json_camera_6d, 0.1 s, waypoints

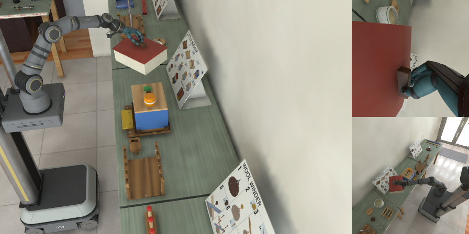R -206 -420 1955, 59 80 13, 61 -55 58, 13, tips 14 25 104, 18 51 105, 3 50 105. Base. Camera 1350, 0 -73 -69
{"arm": {"position": [-0.206, -0.420, 1.955], "rotation": [-0.530, 0.259, 0.808, 0.610, -0.546, 0.575], "gripper": 0.013, "thumb": [0.014, 0.025, 0.104], "index": [0.018, 0.051, 0.105], "middle": [0.003, 0.050, 0.105]}, "base": [0.000, 0.000, 0.000]}

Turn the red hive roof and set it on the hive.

{"arm": {"position": [-0.202, -0.426, 1.919], "rotation": [-0.433, 0.190, 0.881, 0.761, -0.447, 0.471], "gripper": 0.001, "thumb": [0.013, 0.044, 0.098], "index": [0.017, 0.038, 0.100], "middle": [0.004, 0.044, 0.102]}, "base": [-0.001, 0.001, 0.000]}
